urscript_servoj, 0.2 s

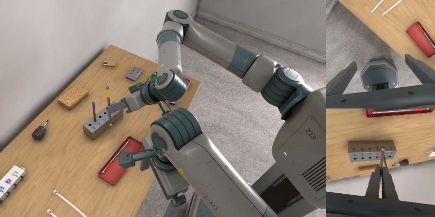R joints 96 65 -90 128 53 -103 -55, 593 -445 988, 50 -46 -73, 84 47 28, 7. L joints 108 1 -86 74 106 -98 75, 597 -102 1067, 0 0 -100, 0 -100 0, 128. Torso joints 620. Camera 780 91 1689, -39 -52 -76, -89 43 16
servoj([1.6685, 1.1260, -1.5632, 2.2384, 0.9215, -1.8016, -0.9655]) # right
rq_move(242) # right
servoj([1.8788, 0.0100, -1.5090, 1.2886, 1.8519, -1.7158, 1.3099]) # left
rq_move(0) # left
set_torso([0.620])

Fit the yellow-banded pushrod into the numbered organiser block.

servoj([1.6803, 1.1721, -1.6128, 2.2925, 0.7858, -1.7876, -1.1382]) # right
rq_move(255) # right
